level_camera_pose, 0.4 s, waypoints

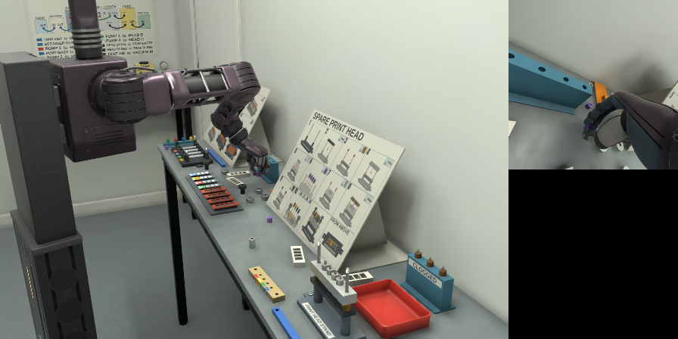R -3 510 1453, 1 100 0, 98 -1 -18, 6, tips 13 30 104, 20 47 106, 5 49 105, -8 34 52, -17 33 47. Base. Camera 559, -1 33 95, 100 3 0
R499628613501600500598499482006t500500500i500500500m500500500r500500500l500500500 B500500500

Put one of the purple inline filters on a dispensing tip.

R507614592501600500599499488000t501510496i498495498m500496498r500500498l500500498
